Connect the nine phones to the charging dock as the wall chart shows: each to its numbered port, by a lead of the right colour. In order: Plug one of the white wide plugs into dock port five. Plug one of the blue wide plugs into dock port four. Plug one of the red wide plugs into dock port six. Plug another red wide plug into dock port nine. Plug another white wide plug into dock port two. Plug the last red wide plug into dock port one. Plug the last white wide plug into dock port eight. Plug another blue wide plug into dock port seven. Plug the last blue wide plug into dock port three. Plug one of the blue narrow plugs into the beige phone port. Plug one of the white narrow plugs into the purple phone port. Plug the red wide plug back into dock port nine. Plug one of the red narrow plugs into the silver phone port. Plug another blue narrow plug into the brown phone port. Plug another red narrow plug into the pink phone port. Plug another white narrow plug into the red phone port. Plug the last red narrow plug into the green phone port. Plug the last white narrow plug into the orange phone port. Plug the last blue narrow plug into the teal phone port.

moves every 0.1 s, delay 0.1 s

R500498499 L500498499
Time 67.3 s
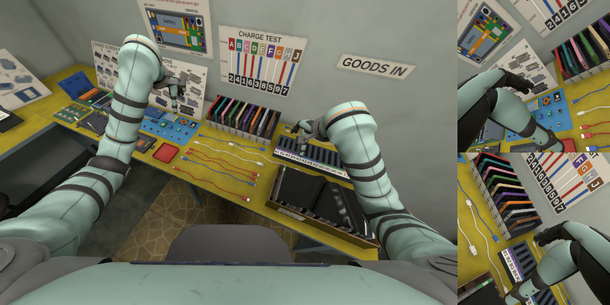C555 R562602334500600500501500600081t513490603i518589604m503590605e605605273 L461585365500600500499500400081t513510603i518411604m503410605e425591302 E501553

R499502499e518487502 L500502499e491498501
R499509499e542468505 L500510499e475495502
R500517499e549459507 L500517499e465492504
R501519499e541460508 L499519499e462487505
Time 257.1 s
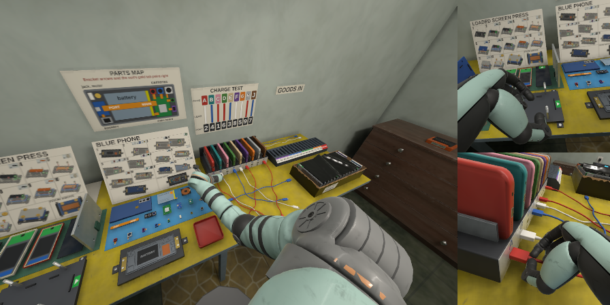C538 R492661397484582555596500529000t514531589i516547591m506537556e523620309 L391613247541582541571500429014t514479590i514442592m505464562e414596146 E457536

R501498499t500489502i498511501m500500503
R503487493t501490502i499507500m500500504
R505477487t501496500i500502500
R506474485500494500500
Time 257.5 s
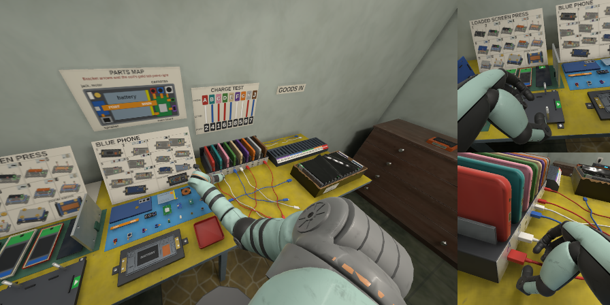C538 R493658394484582555596500529014t514520591i514558592m506536561e524621307 L391613247541582541571500429014t514479590i514442592m505464562e414596145 E457536

R505475486500488500500t500501500
R504477488500484500500e526510491
R504478491500481500500
R503479493500481500500e530505500
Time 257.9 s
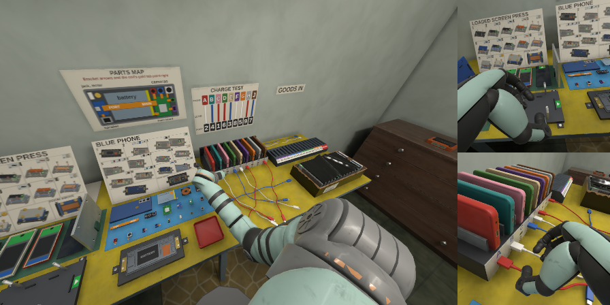C538 R494646389471582550587500550014t514521591i514558592m506536563e535627301 L391613247541582541571500429014t514479590i514442592m505464562e414596145 E457536

R503479493500481500500e530502503
R503479492500481500500e529501503
R502479492500481500500e526499503
R502479492500481500500e525498504
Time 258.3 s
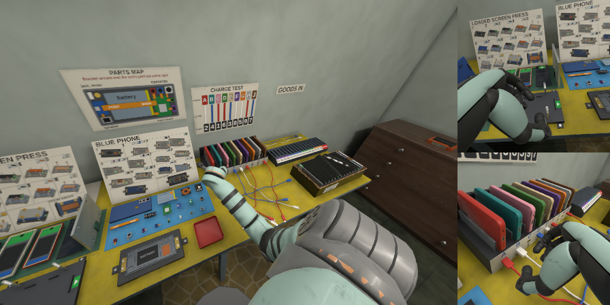C538 R494638385459582540569500573014t514521591i514558592m506536563e547627302 L391612247541582541571500429014t514479590i514442592m505464562e414596145 E457536

R502479491500481501500e525497505
R502480490500481501500e525496505
R502481489499481500500e524494505
R502481487499481500500e524493505
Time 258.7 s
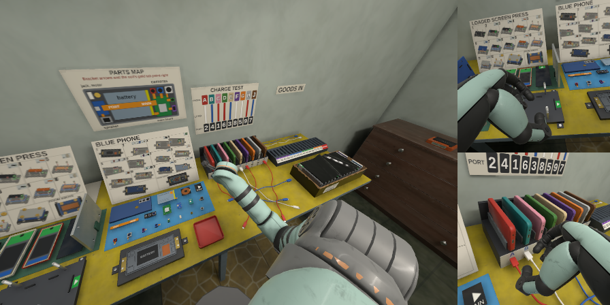C538 R494630381450582528548500587014t514521591i514558592m506536563e555626303 L391613247541582541571500429014t514479590i514442592m505464562e414596145 E457536

R502482486500481501500e525493505
R502484485500481501500
R502486483500481500500
R502487482500481500500
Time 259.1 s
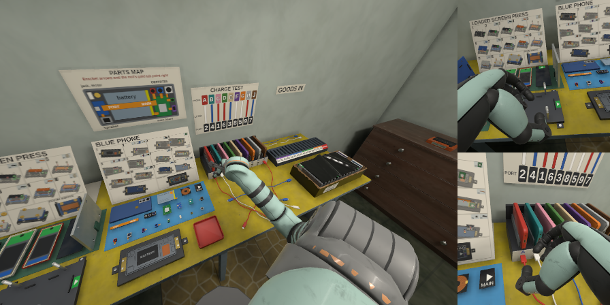C538 R494623373444582510518500598014t514521591i514558592m506536563e568622306 L391612247541582541571500429014t514479590i514442592m505464562e414596145 E457536

R501487482500481500500
R501489482499481500500e528482509
R501491481499481501500e528481509
R501492480499481501500
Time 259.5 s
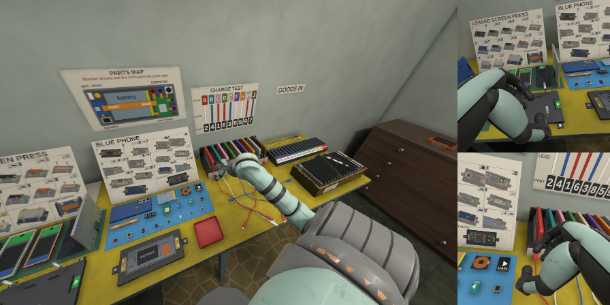C538 R494618364443582494489500599014t514521591i514558592m506536563e579615309 L391613247541582541571500429014t514479590i514442592m505464562e414596145 E457536

R501492481500481500500
R501491481500481500500
R501492480499481500500
R500492480499481501500
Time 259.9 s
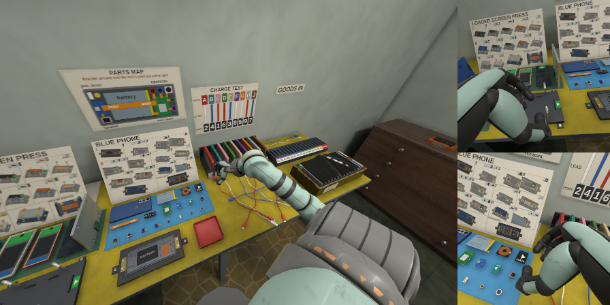C538 R494616356447582480464500593014t514521591i514558592m506536563e585611310 L391612247541582541571500429014t514479590i514442592m505464562e414596145 E457536

R500492480500481501500
R500493480500481500500e506491505
R500493482499483500500
R500495489499489500500
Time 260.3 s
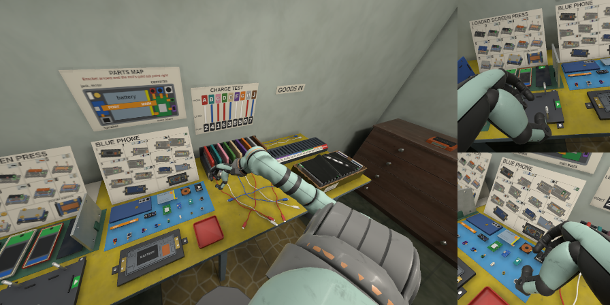C538 R494613346455582464437500578014t514521591i514558592m506536563e590605313 L391612247541582541571500429014t514479590i514442592m505464562e414596145 E457536

hold
hold
hold
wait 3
R500499499
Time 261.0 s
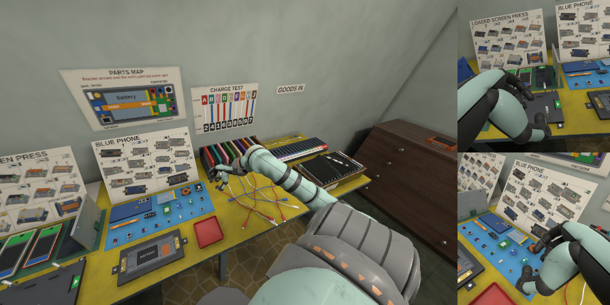C538 R494612345457582462435500576014t514521591i514558592m506536563e590604314 L391612247541582541571500429014t514479590i514442592m505464562e414596145 E457536

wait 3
Ri500501501
Rt500495506i499508508m499501509
Rt500484513i500519513m498512529
Rt499474512i502525511m498531540
Rt500474507i504521505m499549533
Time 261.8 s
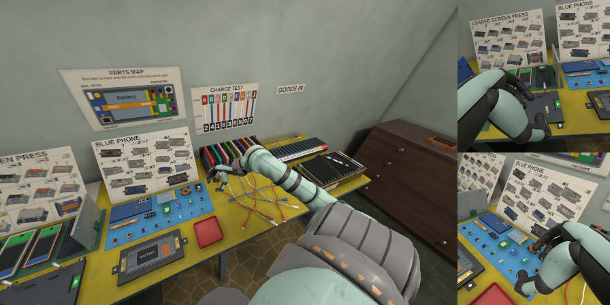C538 R494612345457582462435500576041t514507603i514576605m504545590e590604314 L391612247541582541571500429014t514479590i514442592m505464562e414596145 E457536

Rt499484501m500539516
Rt499492499i502506499m500525502
Rm500512499
hold
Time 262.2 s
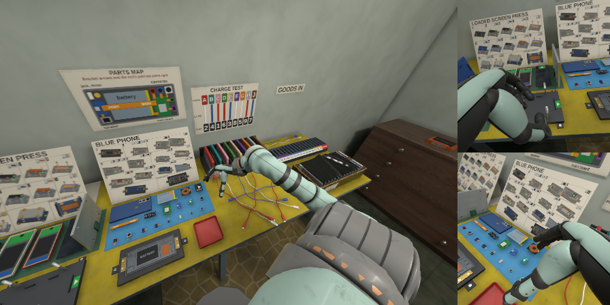C538 R494612345457582462435500576081t513491604i517588605m504585606e590604314 L391612247541582541571500429014t514479590i514442592m505464562e414596145 E457536

B499498501
B497491505
B494482511
B491472517
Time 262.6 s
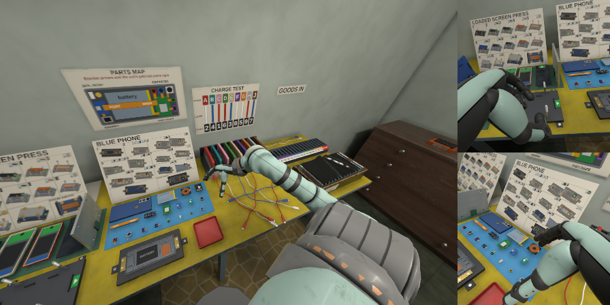C538 R495612345457582462435501576081t513490603i517589604m503590605e592604314 L392613247541582541571500429014t514479590i514442592m505464562e416595146 E457536

B488463522
B486454527
B484448530
R501499501 B483443533
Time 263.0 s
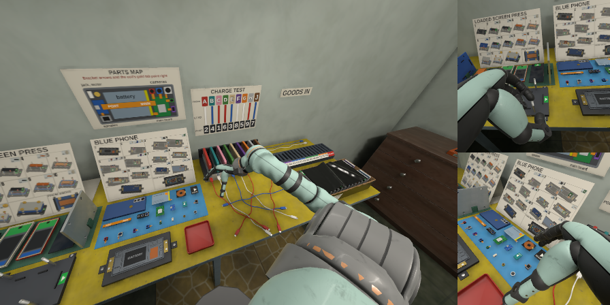C538 R495612345457582462435500576081t513490603i517589604m503590605e589604312 L392612247541582541571500429014t514479590i514442592m505464562e410595146 E457536

B482439536
B481437538
B480436538
B481437537
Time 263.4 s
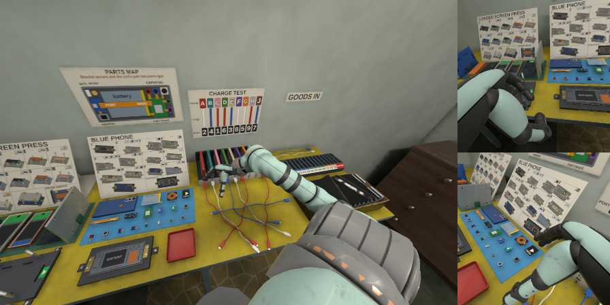C538 R494612345457582462435501576081t513490603i517589604m503590605e588604311 L391613247541582541571500429014t514479590i514442592m505464562e409596145 E457536

B482439536
B482443534
B484449530
B486456526
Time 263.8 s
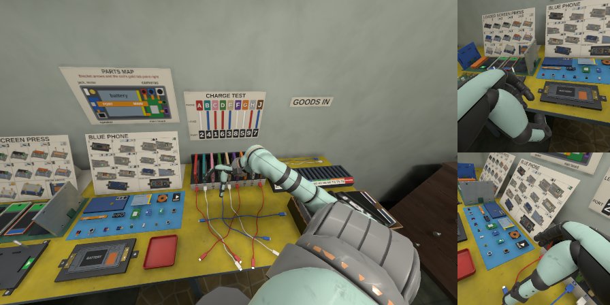C538 R494612345457582462435500576081t513490603i517589604m503590605e587604311 L391612247540582541571500430014t514479590i514442592m505464562e409596145 E457536

B489463522
B491472517
B494481511
B497491505
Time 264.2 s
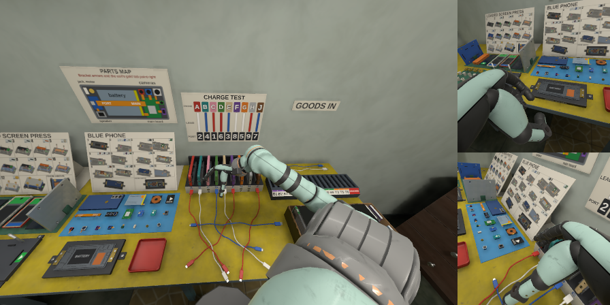C538 R493612345456582462435500576081t513490603i517589604m503590605e588604312 L390612247540582540571500430014t514479590i514442592m505464562e411596144 E457536

hold
hold
hold
hold
